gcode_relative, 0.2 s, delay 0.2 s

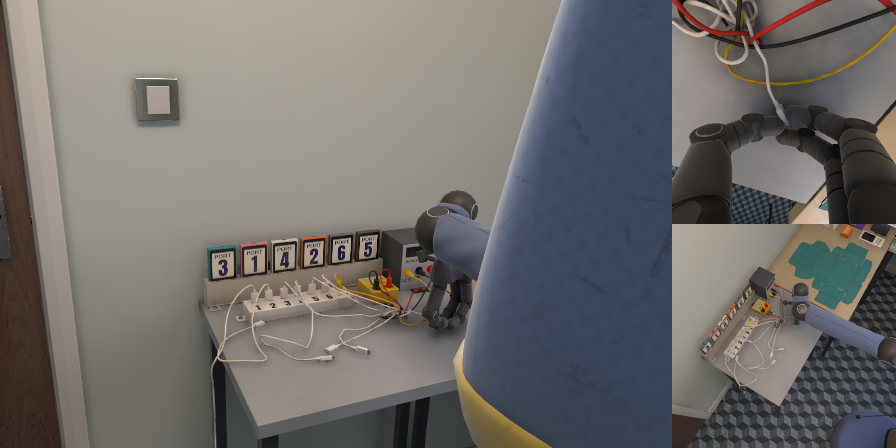R 664 -610 13, -1 1 -100, 0 -100 -1, 0, tips 0 -11 158, 15 10 160, -15 1 159. Base. Camera 47 349 602, 67 -67 -31, -69 -72 4

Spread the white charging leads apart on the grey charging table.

G91 G1 X-7.5 Y1.2 Z-0.2 A0.3 B-0.4 C-1.8 S0.0
